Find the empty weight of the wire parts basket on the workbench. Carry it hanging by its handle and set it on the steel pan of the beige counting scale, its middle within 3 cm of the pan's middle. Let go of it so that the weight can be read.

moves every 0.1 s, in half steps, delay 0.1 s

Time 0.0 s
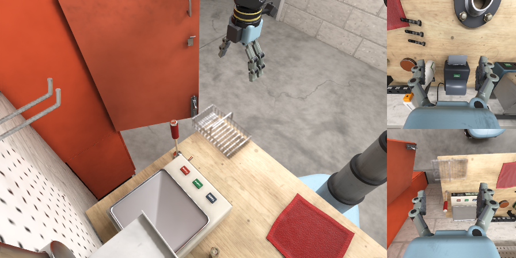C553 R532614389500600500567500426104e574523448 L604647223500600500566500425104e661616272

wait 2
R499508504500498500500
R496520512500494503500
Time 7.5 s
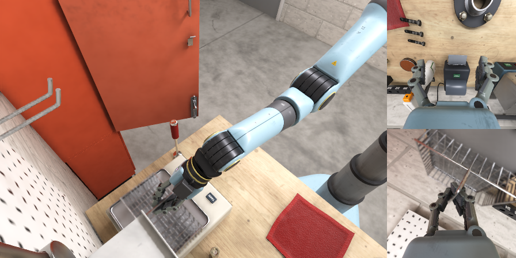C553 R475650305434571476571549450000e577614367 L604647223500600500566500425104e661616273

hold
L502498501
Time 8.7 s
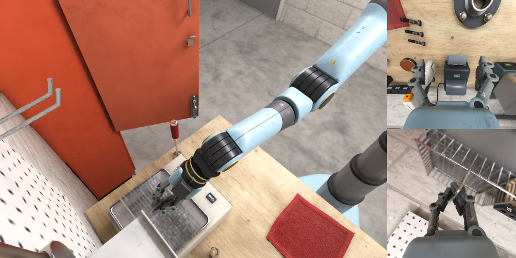C553 R475651306434571476571549449000e577614367 L604647223500600500566500425104e661616272

R502504501
R502508501
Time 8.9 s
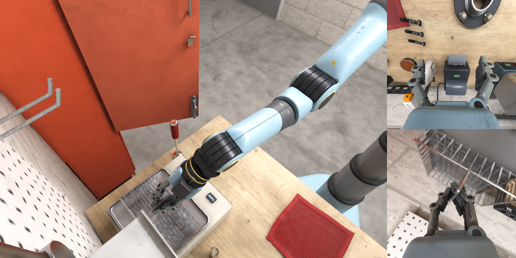C553 R475651306434571476571549449000e577614367 L604647223500600500566500425104e661616272

R502508501
R502506501
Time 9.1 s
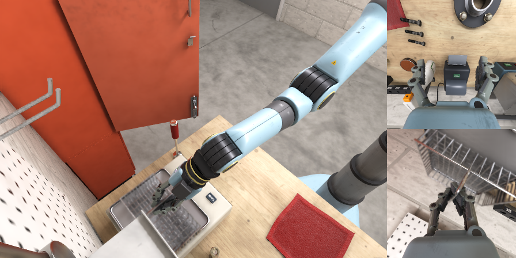C553 R475653306434571476571549449000e577614367 L604647223500600500566500425104e661616272

R502504501
R502502501
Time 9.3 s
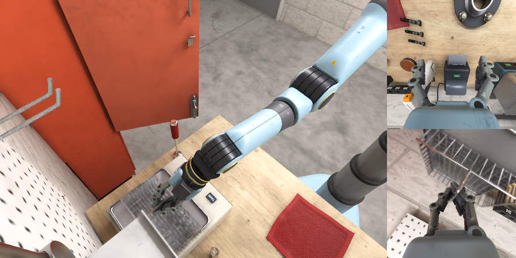C553 R475653306434571476571549449000e577614367 L604647223500600500566500425104e661616272

hold
hold
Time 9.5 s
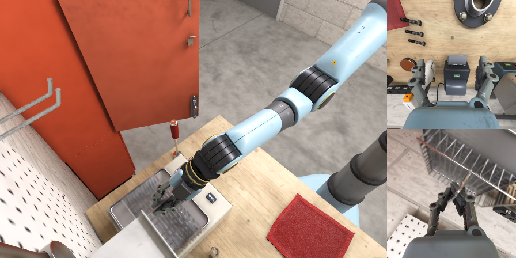C553 R475654306434571476571549449000e577614367 L604647223500600500566500425104e661616272

hold
R502500501500500500512
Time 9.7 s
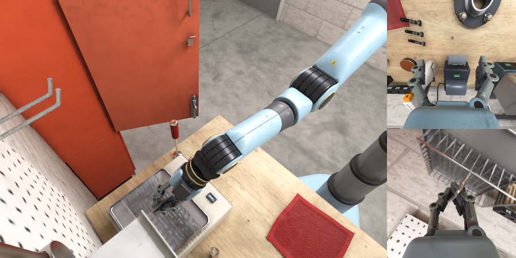C553 R475654306434571476571549449000e577614367 L604647223500600500566500425104e661616272

hold
hold
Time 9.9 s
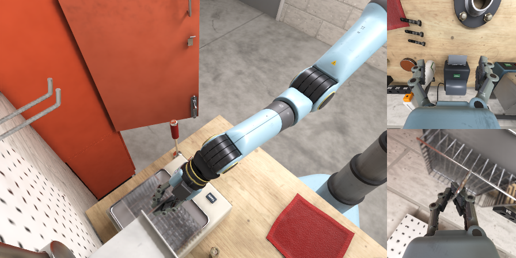C553 R475654306434571476571549449006e577614367 L604647223500600500566500425104e661616272

hold
R502498501500500500520
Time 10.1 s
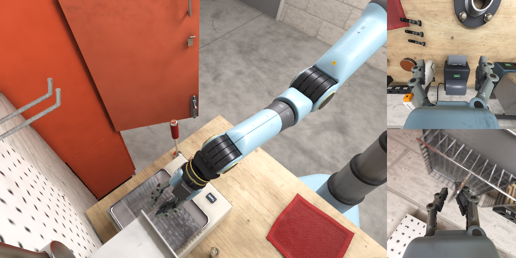C553 R475654306434571476571549449018e577614367 L604647223500600500566500425104e661616272

R509490504
R520478507500500500534
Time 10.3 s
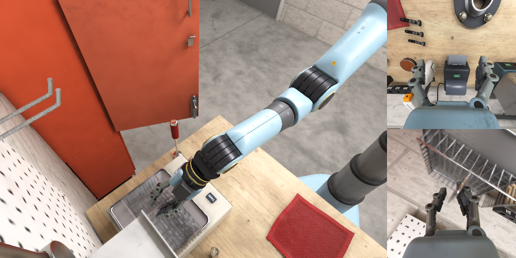C553 R475654306434571476571549449030e577614367 L604647223500600500566500425104e661616272

R537460514
R553446522499500502528
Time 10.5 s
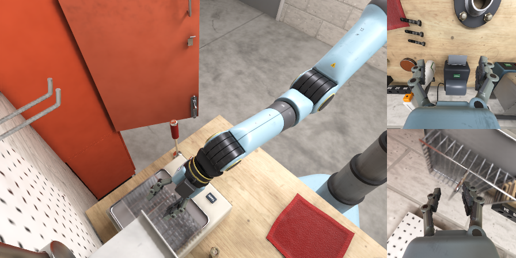C553 R478651307434571476571549449057e578617368 L604647223500600500566500425104e661616272

R567436537
R572432548500500500534
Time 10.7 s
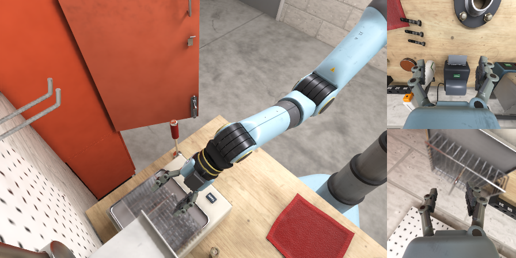C553 R484645309433571476571549449070e581622370 L604647223500600500566501425104e661616272

R567436551
R554446548501502498515
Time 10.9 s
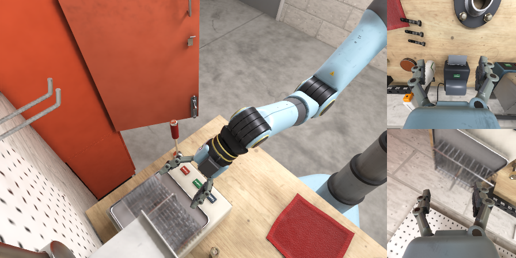C553 R491638314433570475571549449096e585628373 L604647223500600500566501425104e661616272

R537464538
R523476526
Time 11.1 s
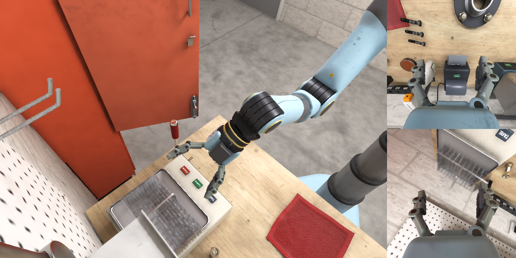C553 R496633319433571476571549449104e587632376 L604647223500600500566501425104e661616272

R512488514500500500500
hold
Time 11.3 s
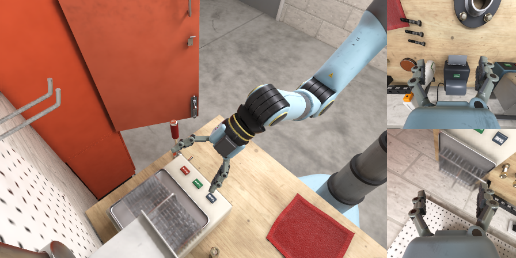C553 R498631321433571476571549449104e588633377 L604647223500600500566501425104e661616272

hold
hold
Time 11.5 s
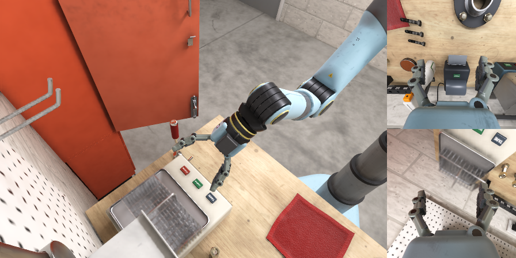C553 R499631321433571476571549449104e588633378 L604647223500600500566500425104e661616272

hold
hold
R500498500
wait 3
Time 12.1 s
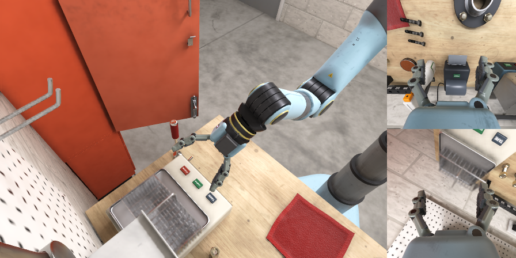C553 R498631321433571476571549449104e588633378 L604647223500600500566500425104e661616272

R495504494
R485512482
R470526469
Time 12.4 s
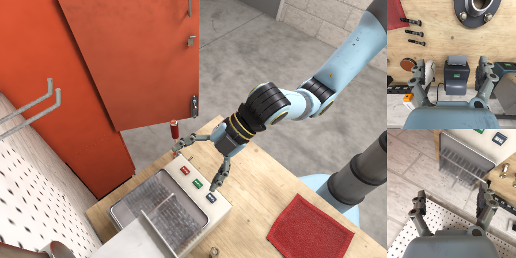C553 R498632321433571476571549449104e588633377 L604647223500600500566500425104e661616272

R457538457500500500481
R444550451
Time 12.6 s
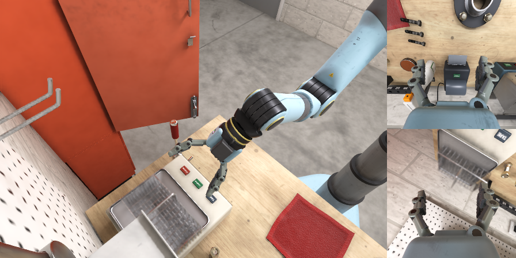C553 R494635317434571476571549449104e586630374 L604647223500600500566500425104e661616273

R438556449500500500464
R439556458
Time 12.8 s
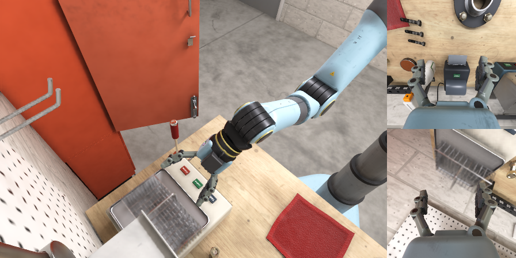C553 R490639313434571476571549449093e585628373 L604647223500600500566500425104e661616273

R447552468499498502467
R457544482
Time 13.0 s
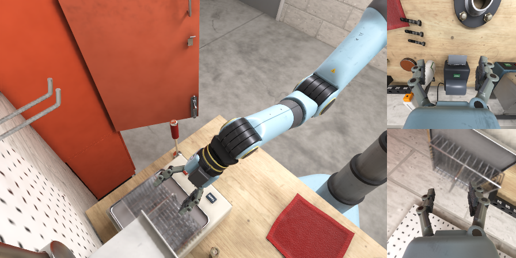C553 R483645309434571477571549449067e581622370 L604647223500600500566500425104e661616273

R466536489499498502470
R478526497
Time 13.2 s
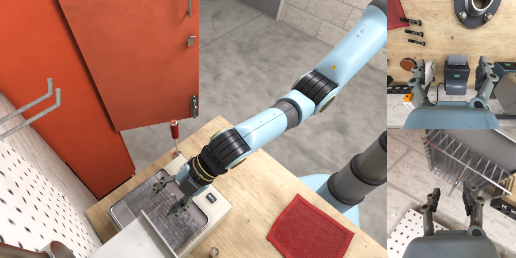C553 R478650306434571476571549449047e579618368 L604647223500600500566500425104e661616273

R488518499
R494508501
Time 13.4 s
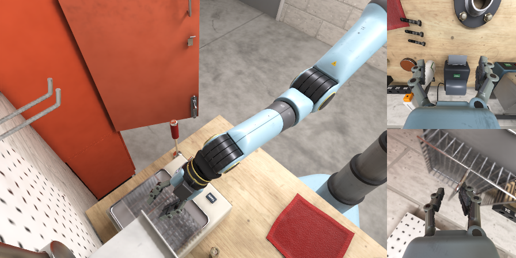C553 R475653306434571476571549449029e577614367 L604647223500600500566500425104e661616273

hold
hold
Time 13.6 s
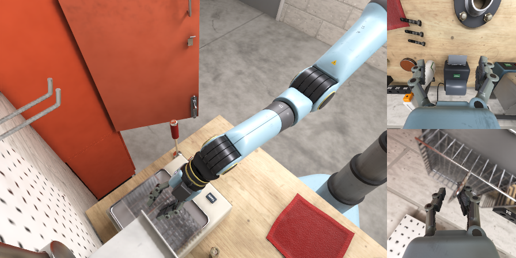C553 R475654306434571476571549449028e576614367 L604647223500600500566500425104e661616272

R502498501500500500472
hold
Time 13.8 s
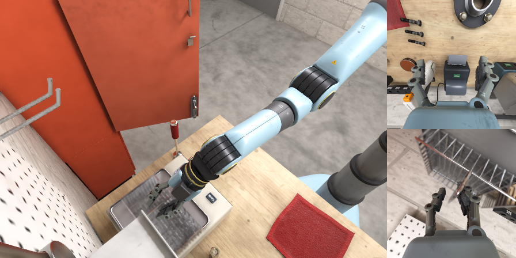C553 R474654306434571476571549449028e576614367 L604647223500600500566500425104e661616272

hold
R500498500
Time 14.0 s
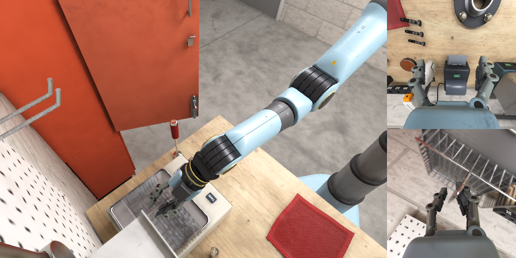C553 R475654306434571476571549449015e576614367 L604647223500600500566500425104e661616272

hold
hold
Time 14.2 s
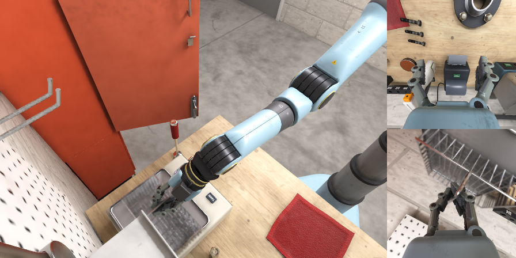C553 R474654306434571476571549449000e576614367 L604647223500600500566500425104e661616272

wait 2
R499494502
R498488503502502501500
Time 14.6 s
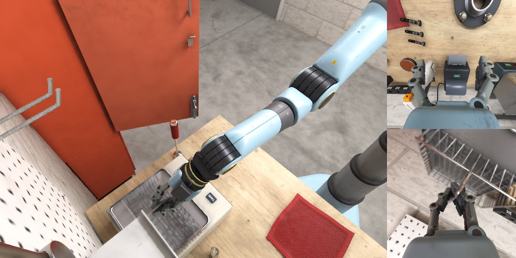C553 R474654306434571476571549449000e576614367 L604647223500600500566500425104e661616272

R494486508503502502500
R490488510504502505500
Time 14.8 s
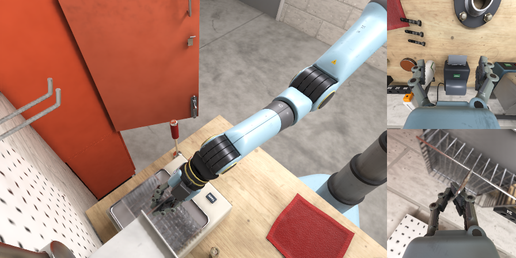C553 R474654306433571477571549449000e576613367 L604647223500600500566500425104e661616272

R489494512502502504500
R491502509
